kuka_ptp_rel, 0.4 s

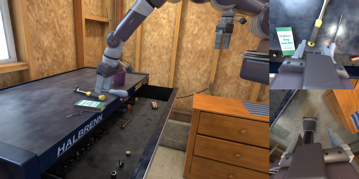R joints -16 24 0 107 0 49 1, 435 -80 1242, 0 0 -100, 26 -96 0, 94. L joints 46 61 8 69 4 25 -9, 464 597 1049, 22 19 -96, 65 -76 0, 56. Torso joints 919. Camera -253 790 1285, 86 -42 -31, -43 -90 4

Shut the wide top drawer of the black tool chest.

R: PTP_REL {A1 -0.12, A2 0.14, A3 -0.03, A4 -0.18, A5 -0.04, A6 0.10, A7 0.15}
L: PTP_REL {A1 -0.65, A2 -15.85, A3 10.86, A4 22.94, A5 -3.43, A6 -19.22, A7 7.03}
